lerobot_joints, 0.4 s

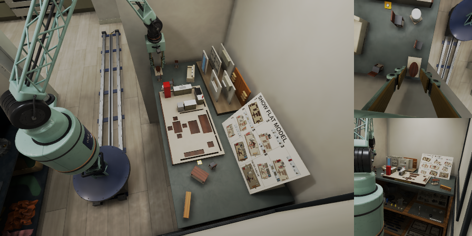R joints -30 43 107 15 26 112, 678 425 69, 1 14 -99, -100 9 0, 52. Torso joints 176. Base. Camera 540 -605 949, 14 52 -84, 96 -28 -1
{"j1.pos": -30.4, "j2.pos": 42.8, "j3.pos": 107.4, "j4.pos": 14.9, "j5.pos": 26.0, "j6.pos": 112.2, "grip.pos": 30, "t1.pos": 175.6, "forward.pos": 0.0, "left.pos": 0.0, "turn_left.pos": 0.0}

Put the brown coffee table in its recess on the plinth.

{"j1.pos": -30.5, "j2.pos": 44.8, "j3.pos": 107.6, "j4.pos": 16.2, "j5.pos": 23.8, "j6.pos": 110.9, "grip.pos": 30, "t1.pos": 175.6, "forward.pos": 0.0, "left.pos": 0.2, "turn_left.pos": 0.0}
